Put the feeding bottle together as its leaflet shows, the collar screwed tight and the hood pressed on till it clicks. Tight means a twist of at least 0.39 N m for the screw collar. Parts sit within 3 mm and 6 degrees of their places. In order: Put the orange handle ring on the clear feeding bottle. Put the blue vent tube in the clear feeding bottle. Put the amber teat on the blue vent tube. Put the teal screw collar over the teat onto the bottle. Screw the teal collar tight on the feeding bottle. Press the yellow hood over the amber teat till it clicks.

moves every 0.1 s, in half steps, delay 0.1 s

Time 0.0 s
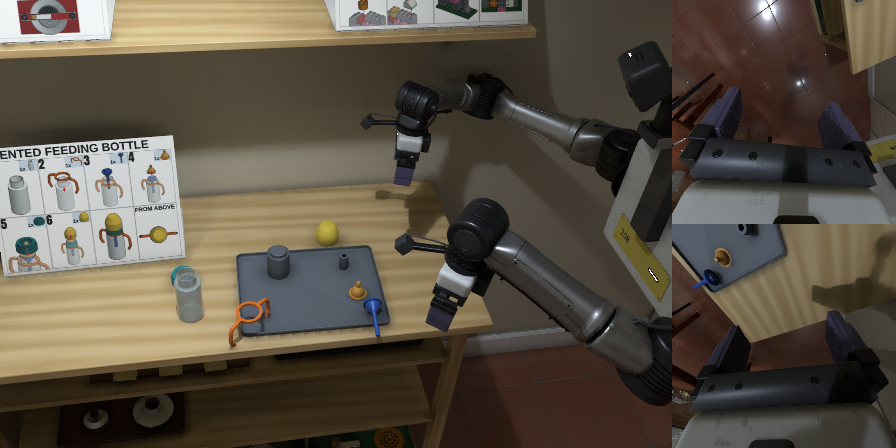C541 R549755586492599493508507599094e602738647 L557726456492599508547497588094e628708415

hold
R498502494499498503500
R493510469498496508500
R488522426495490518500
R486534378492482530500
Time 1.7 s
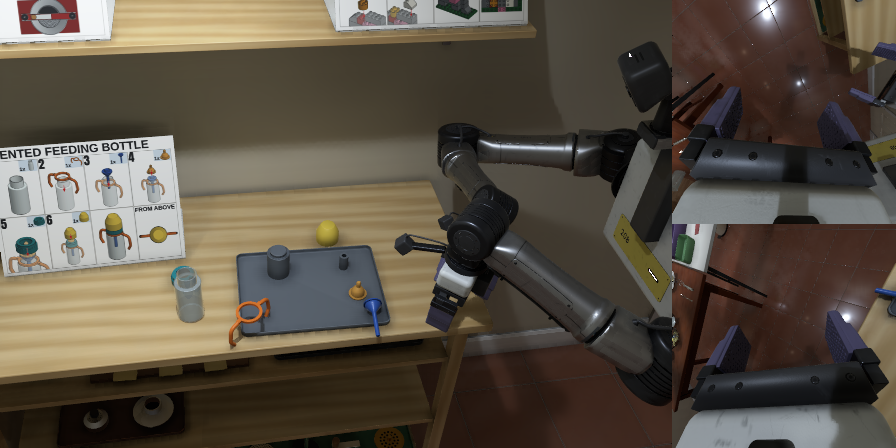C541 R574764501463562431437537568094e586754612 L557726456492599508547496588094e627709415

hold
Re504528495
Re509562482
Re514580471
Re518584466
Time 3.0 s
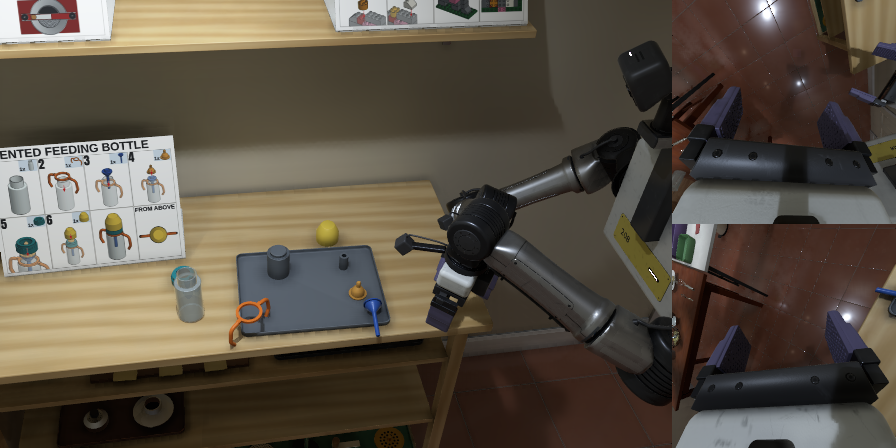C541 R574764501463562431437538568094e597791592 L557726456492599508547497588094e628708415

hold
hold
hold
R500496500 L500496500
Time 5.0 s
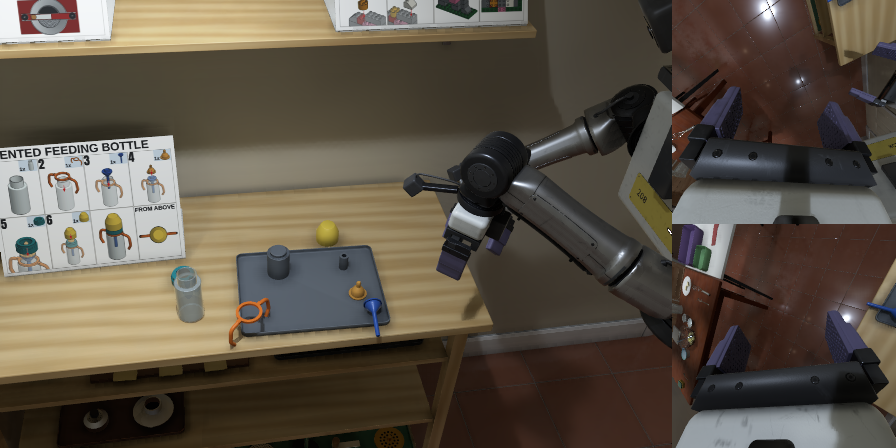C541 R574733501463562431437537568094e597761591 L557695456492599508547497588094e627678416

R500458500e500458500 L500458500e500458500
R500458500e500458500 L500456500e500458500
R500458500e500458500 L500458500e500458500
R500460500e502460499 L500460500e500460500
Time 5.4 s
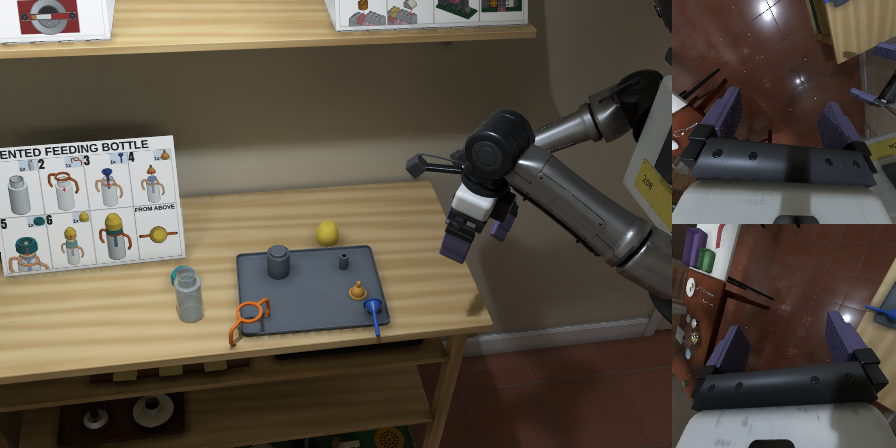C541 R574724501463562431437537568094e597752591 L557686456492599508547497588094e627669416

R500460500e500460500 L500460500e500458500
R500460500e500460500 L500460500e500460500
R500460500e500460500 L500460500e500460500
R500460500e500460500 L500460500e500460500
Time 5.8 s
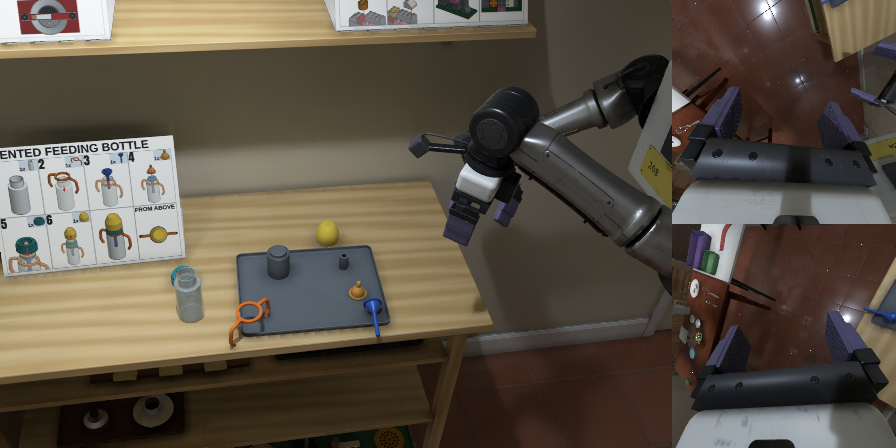C541 R574715501463562431437537568094e597743591 L557677456492599508547497588094e628660416

R500462500e501462502 L500462500e500462500
R500468500e505466504 L500468500e501464497
R500480500e506474505 L500480500e499472496
R500490500 L500490500
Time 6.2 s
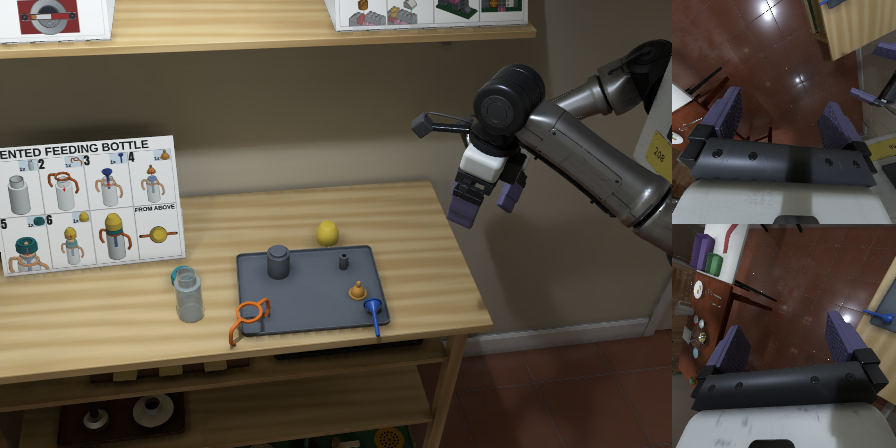C541 R573707501463562431437537568094e597735592 L557669456492599508547497588094e627652416

R500496500
hold
hold
hold
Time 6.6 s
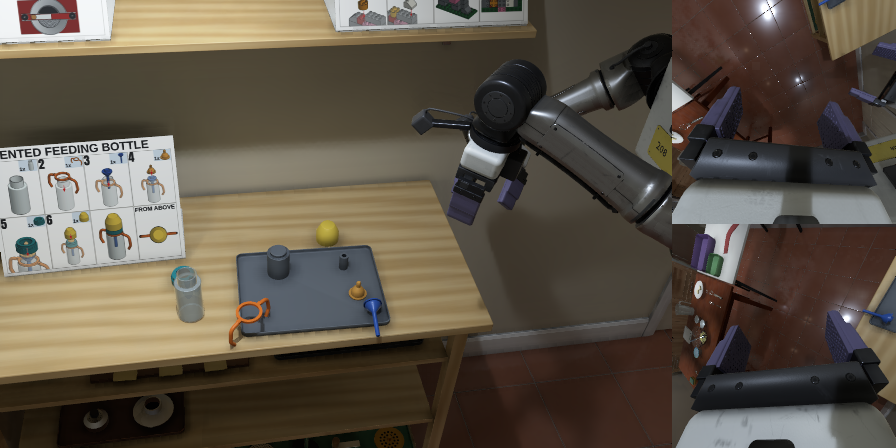C541 R574706501463562431437537568094e597733592 L557668456492599508547497588094e628651415

hold
B502500499
B507500496
B515500492
B523500488
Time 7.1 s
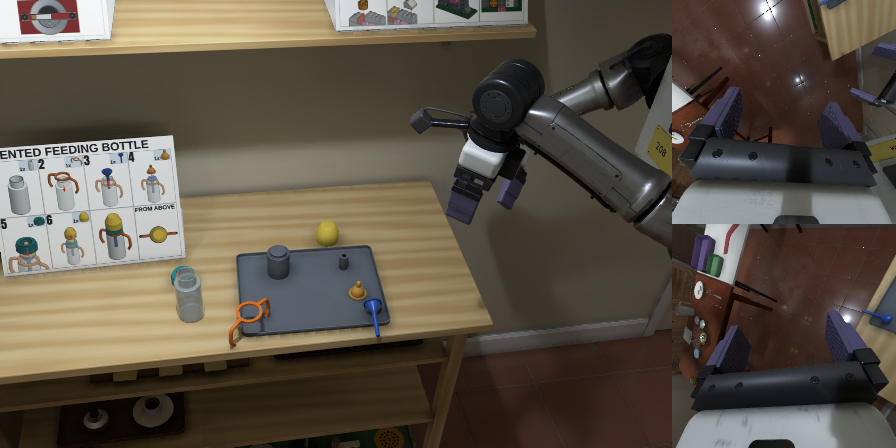C541 R573706501463562431437538568094e596733592 L556668456492599508547496588094e626651415

B531500484
B538501480
B544502477
B550502474
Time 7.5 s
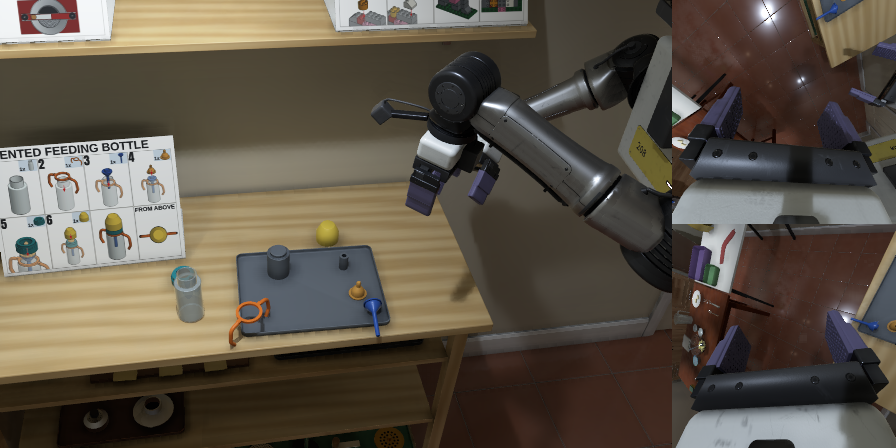C541 R559706505459562433440537571094e587733594 L540668461492599509551496586094e608651417

B556503471
B561505468
B564507467
B567509465
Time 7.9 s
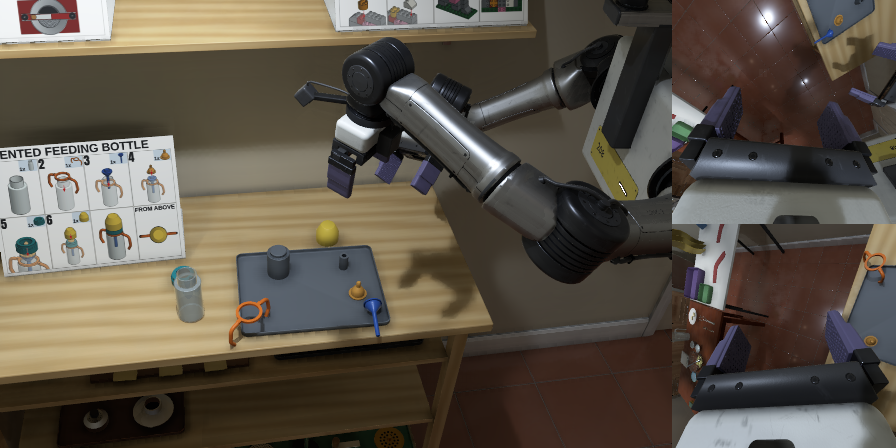C541 R534706512454562437447537576094e570733598 L511668469493599509558496581094e576651419

B569511464
B570513463
B570515463
B570517463
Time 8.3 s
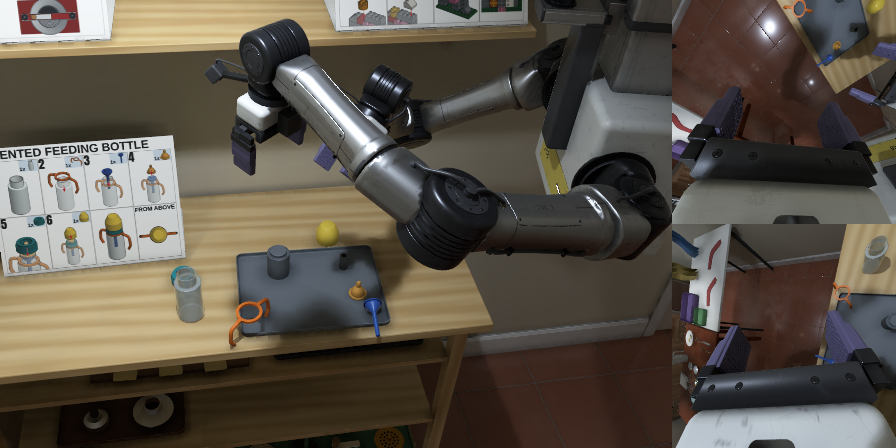C541 R504706520447562442455537581094e549733602 L476668480494599510567497574094e535651424

B568518464
B565520465
B561521467
B557520468
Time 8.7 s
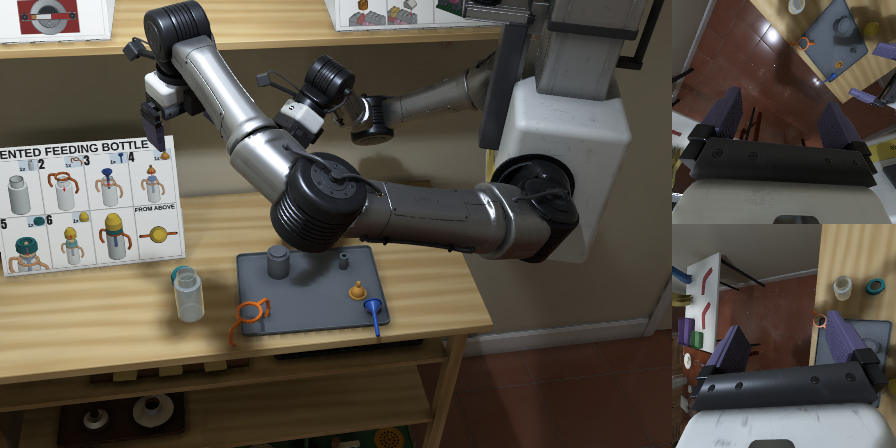C541 R474706528441562448464537586094e528733605 L443668492495599510575496567094e495651429

B552520470
B547520473
B541518477
B534516480
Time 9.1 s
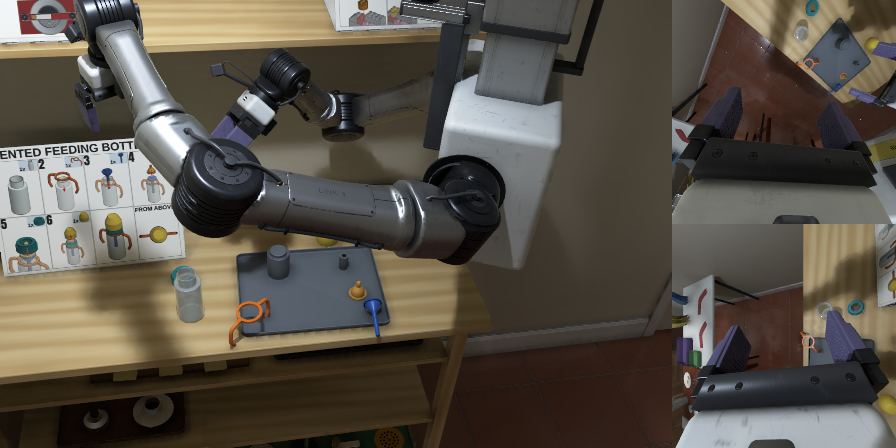C541 R452706535437562454472538588094e512733607 L417668502496599511580497560094e464651435

B528514484
B522511488
B515507491
B507504495
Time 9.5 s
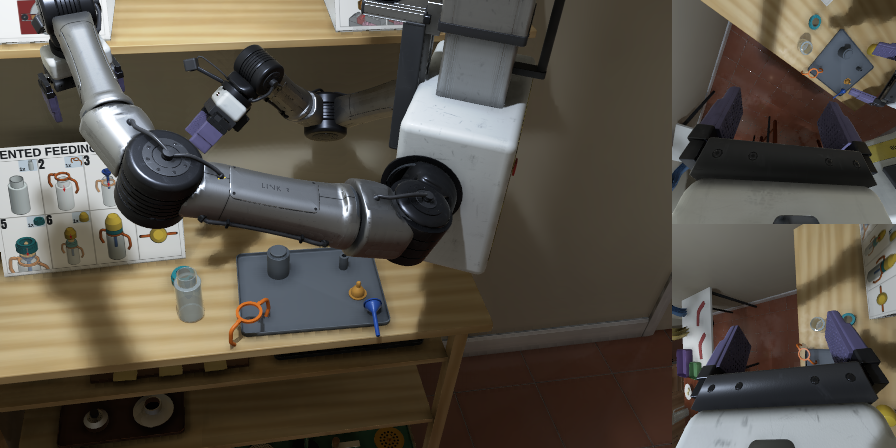C541 R439706539435562457476538590094e503733608 L403668507497599511583497556094e446651438

hold
hold
hold
hold
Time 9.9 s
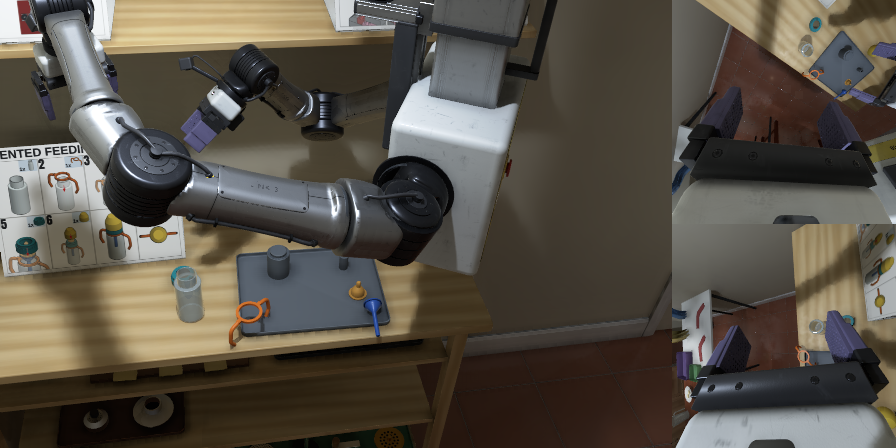C541 R438706539434562457477538590094e502733608 L401668508497599511584496555094e444651438

hold
L516530501503508498478
L534562503506514498500
L547588501509520499500
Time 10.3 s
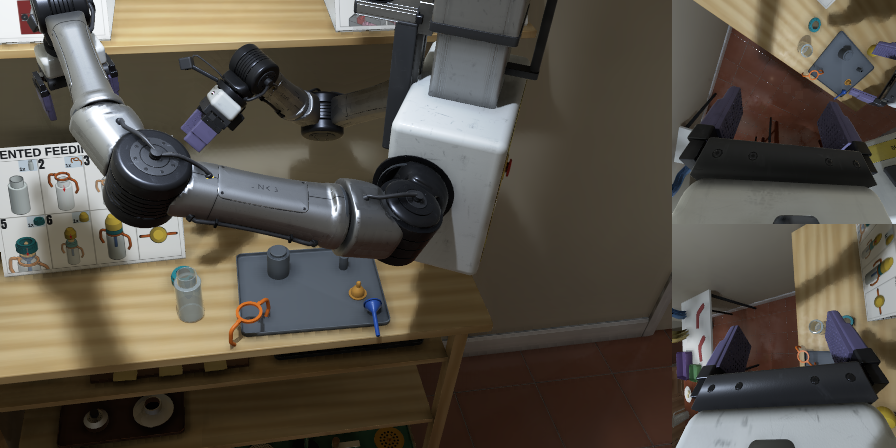C541 R438706540434562457477537590094e502733608 L403670508498599512585496553094e444652437

L554598504510524498500
L557608505512526496500
L557610505512526496500
L554610504513526498500
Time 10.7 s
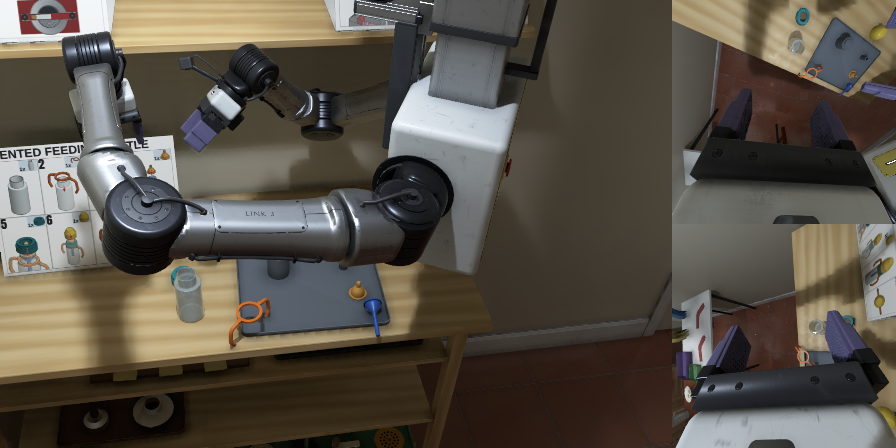C541 R438706540434562457477537590094e502733608 L414691509502598519592491538072e443664427

L551608504513524498500e508558463
L551610504514524500500e511554466
L553610502514526500500
L553610502514526500500
